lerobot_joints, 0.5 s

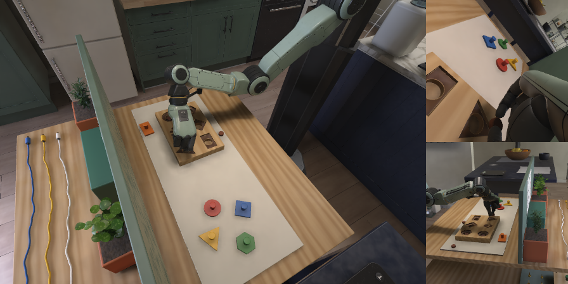R joints 33 41 72 38 -98 -86, 695 -257 72, 20 -12 -97, 52 85 0, 8, tips 22 35 129, 24 73 131, 8 52 82, -14 49 73. Torso joints 633. Base. Camera 1073 103 748, -54 -32 -78, -57 82 6
{"j1.pos": 33.4, "j2.pos": 40.7, "j3.pos": 71.7, "j4.pos": 37.9, "j5.pos": -98.0, "j6.pos": -85.9, "grip.pos": 7, "thumb_x.pos": 22.4, "thumb_y.pos": 35.3, "thumb_z.pos": 129.2, "index_x.pos": 23.9, "index_y.pos": 72.5, "index_z.pos": 130.8, "middle_x.pos": 8.1, "middle_y.pos": 52.3, "middle_z.pos": 82.3, "ring_x.pos": -13.6, "ring_y.pos": 49.4, "ring_z.pos": 73.3, "t1.pos": 632.5, "forward.pos": 0.0, "left.pos": 0.0, "turn_left.pos": 0.0}

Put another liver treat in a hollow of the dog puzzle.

{"j1.pos": 33.2, "j2.pos": 37.1, "j3.pos": 73.3, "j4.pos": 37.6, "j5.pos": -96.3, "j6.pos": -86.2, "grip.pos": 5, "thumb_x.pos": 22.3, "thumb_y.pos": 36.3, "thumb_z.pos": 128.4, "index_x.pos": 24.2, "index_y.pos": 70.6, "index_z.pos": 129.9, "middle_x.pos": 8.1, "middle_y.pos": 52.2, "middle_z.pos": 82.8, "ring_x.pos": -13.6, "ring_y.pos": 49.5, "ring_z.pos": 73.4, "t1.pos": 632.6, "forward.pos": 0.0, "left.pos": 0.0, "turn_left.pos": 0.0}
